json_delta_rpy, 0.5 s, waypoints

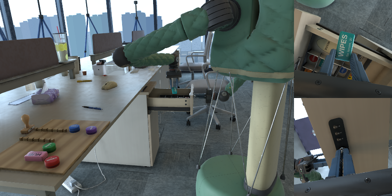R 450 -250 605, 87 49 0, 0 0 -100, 4. L 539 -68 709, -5 6 -100, 74 67 0, 33. Base. Camera -412 1295 1140, 64 -71 -29, -75 -66 -5

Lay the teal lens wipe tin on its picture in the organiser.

{"right": {"position": {"x": -0.3, "y": -0.5, "z": 0.0}, "rotation": {"roll": -0.2, "pitch": 0.2, "yaw": 0.2}, "grip": 0.00}, "left": {"position": {"x": 44.9, "y": -139.5, "z": -58.6}, "rotation": {"roll": -3.4, "pitch": -2.7, "yaw": -11.7}, "grip": 0.00}, "base": {"forward": 0.0, "left": 0.1, "turn_left": 0.0}}
